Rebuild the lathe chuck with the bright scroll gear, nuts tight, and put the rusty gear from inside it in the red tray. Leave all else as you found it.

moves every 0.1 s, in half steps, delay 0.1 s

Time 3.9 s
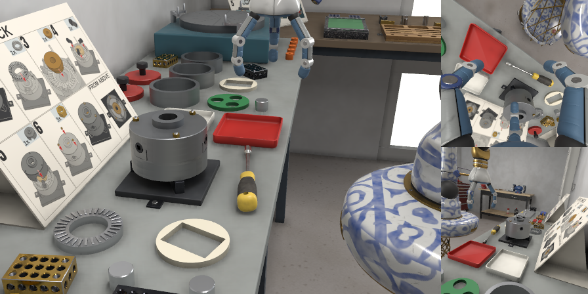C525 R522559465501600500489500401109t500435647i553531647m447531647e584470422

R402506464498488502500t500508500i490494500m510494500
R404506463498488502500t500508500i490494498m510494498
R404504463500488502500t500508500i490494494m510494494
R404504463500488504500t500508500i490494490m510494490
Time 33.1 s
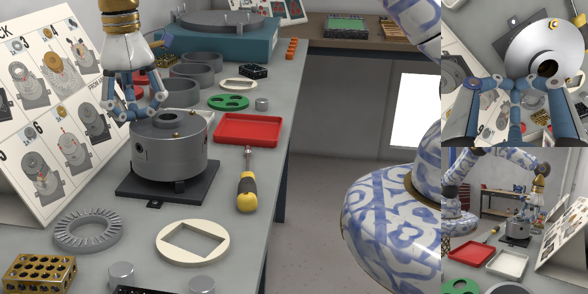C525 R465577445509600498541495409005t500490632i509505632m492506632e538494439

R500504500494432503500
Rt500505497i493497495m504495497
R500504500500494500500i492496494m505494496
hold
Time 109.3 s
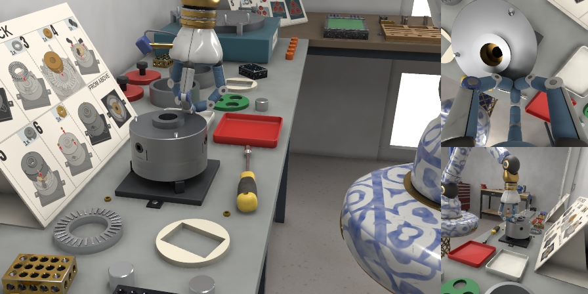C525 R489577453493599492511509599005t500488633i508504633m493506632e557477425

R502502500509384509500
R502502500509384509500
R504502500509386509500
R504502500509386507500
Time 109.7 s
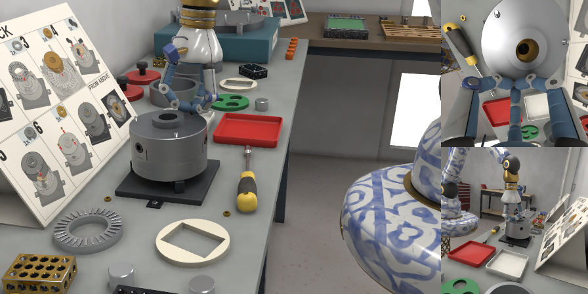C525 R489577453493599492431501573005t500489632i509505633m493506632e559477428

R502502500509386507500
R502502502509386507500
R502502502509386507500
R502502502509384507500
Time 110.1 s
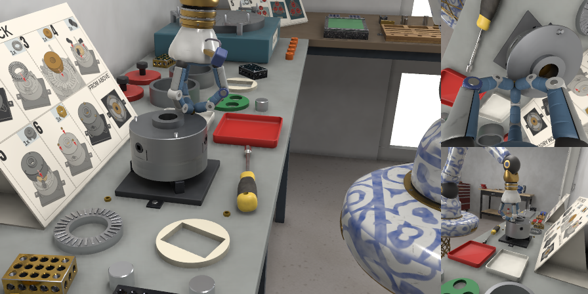C525 R489577452493600493400493495005t500490632i509505633m492506633e560477431

R502502502509384509500t500505497i491495493m506493495
R502502502509386509500
R502502502509386507500
R502502502509386507500
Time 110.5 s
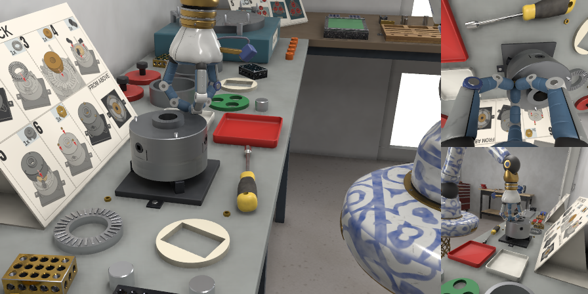C525 R489577452493600493441491420005t500490632i508506633m492506633e561477434

R502502502509386507500
R502502502507384507500
R502502502507384507500
R502502502509386509500
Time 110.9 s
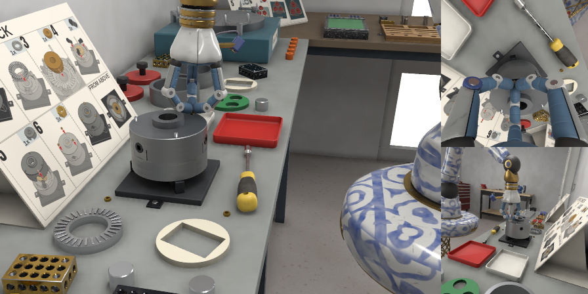C525 R489577452494600493524494403005t500489632i508505632m492506633e562478438

R500502502509394507500
R500502502504434504500
R500502502500476502500
hold
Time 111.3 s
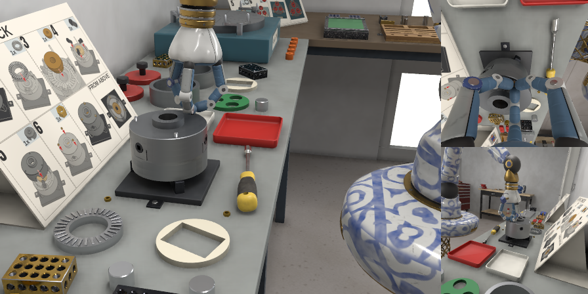C525 R490577453495600493575500434005t500489633i508505632m491506633e563478441

hold
R500502500500508500500t500504498i494496496m506495496
R500500502500522498500t500501500i498499499m502498499
R500500502498556496500t500499500i500501500m499500500
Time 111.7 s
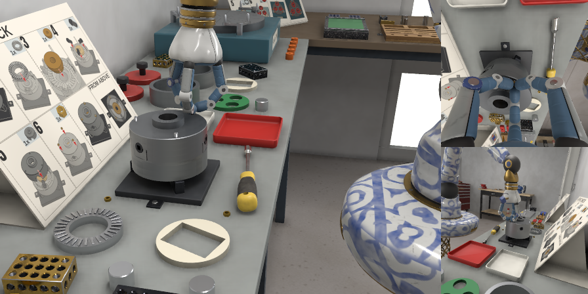C525 R490577453494600493572500431005t500489633i508505632m492506633e563478441

R500498502493592495500t500498500i501501500m499501500
R500498502493608493500t500497500i502501500m498501500
R500500500493612491500t500497500i503501500m498501500
R500500500493612493500t500497500i504502500m497501499
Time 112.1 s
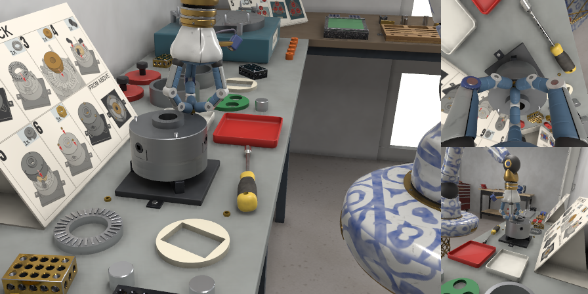C525 R490576453494600493500493400009t500486633i510506633m489507633e562478437

R500500500493610493500
R500500500493610493500
R500498500493612493500
R500498500491612493500i501500500
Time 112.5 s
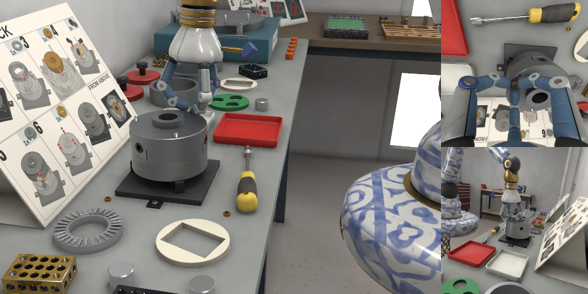C525 R490576453494600494432491427014t500484633i512508633m487508633e561477434

R500500500491610493500
R500500500493610493500
R500500500493610493500
R500500500493612493500
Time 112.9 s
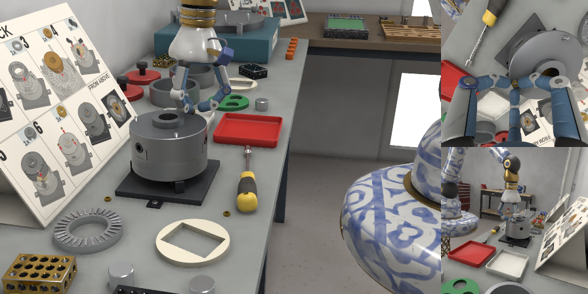C525 R490576453494600494400494504015t500484633i513508633m487508633e560477431

R500500500493612493500
R500500500493610493500
R500500502493610493500
R500500502493612493500
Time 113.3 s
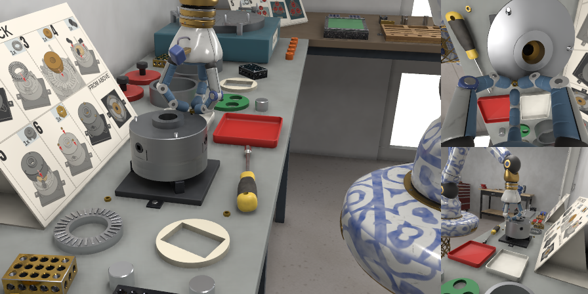C525 R490576453494600494438502578015t500484633i513508633m487508633e559477428

R500498500493612495500
R500498500493610495500
R500500500493610493500
R500500500493612493500
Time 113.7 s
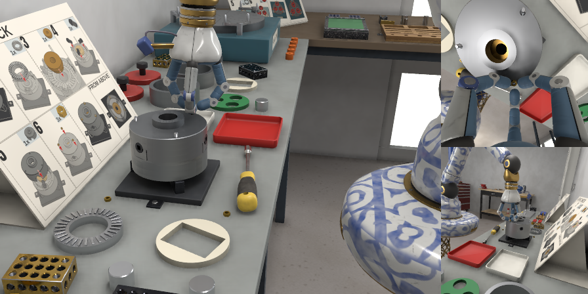C525 R490576453494600494519507598015t500484633i513508633m487508633e558477425

R500500500493612495500t500503500i498499500m502498500
R502502500493610495500t500505500i496498500m504497500
R502504500493604493500t500505500i496498500m504497500
R500502500495564494500t500505500i496497500m505497500
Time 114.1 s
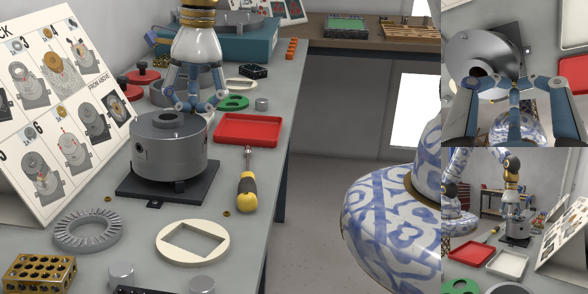C525 R490577453494600493586508550009t500487633i511506633m489506633e556478422

R500502502500512500500t500500499i496497500m505498500
R502502502504454504500i496497500m500500499
R500502502507408505500t500502498i498500498m502499498
R500502500507388505500t500506497i496499496m505498496
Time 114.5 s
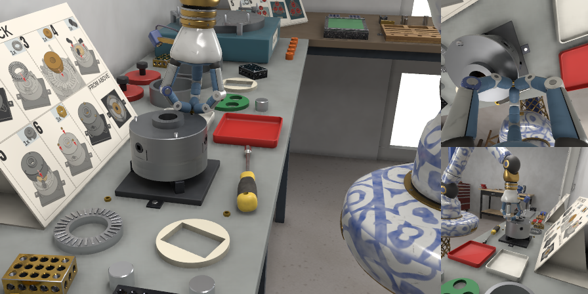C525 R490577453494600494583508555006t500487633i508504633m491505633e556478421

R500502500507384505500t500507497i496497496m507497496
R502502500507386505500i494496496m507496496
R502502500507386507500i493496494m506494495
R502502500507384507500t500507496i492496493
